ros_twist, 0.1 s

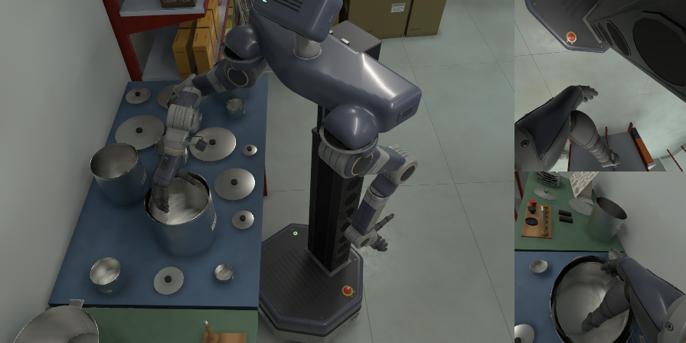R 410 -119 1031, -7 16 -99, 97 26 -2, 96, tips 15 -14 122, 21 106 124, 4 106 125, -13 107 121, -28 105 102. L -210 193 646, -98 -1 -19, -19 0 98, 96, tips 15 21 118, 21 -115 119, 4 -115 120, -13 -116 117, -28 -113 96. Base. Camera 604 682 2051, -32 -55 -77, -82 57 -7

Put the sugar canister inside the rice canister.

right_twist: {linear: {x: 0.023, y: -0.082, z: 0.126}, angular: {x: 0.00, y: 0.00, z: 0.00}}
right_gripper: {position: 0.096}
right_thumb: {thumb_x: 0.000, thumb_y: -0.083, thumb_z: -0.006}
right_index: {index_x: 0.002, index_y: 0.068, index_z: -0.019}
right_middle: {middle_x: 0.000, middle_y: 0.020, middle_z: 0.000}
right_ring: {ring_x: 0.000, ring_y: 0.000, ring_z: 0.000}
right_little: {little_x: 0.000, little_y: 0.000, little_z: 0.000}
left_twist: {linear: {x: 0.000, y: 0.000, z: 0.000}, angular: {x: 0.00, y: 0.00, z: 0.00}}
left_gripper: {position: 0.096}
left_thumb: {thumb_x: 0.000, thumb_y: 0.000, thumb_z: 0.000}
left_index: {index_x: 0.000, index_y: 0.000, index_z: 0.000}
left_middle: {middle_x: 0.000, middle_y: 0.000, middle_z: 0.000}
left_ring: {ring_x: 0.000, ring_y: 0.000, ring_z: 0.000}
left_little: {little_x: 0.000, little_y: 0.000, little_z: 0.000}
cmd_vel: {linear: {x: 0.000, y: 0.000}, angular: {z: 0.00}}
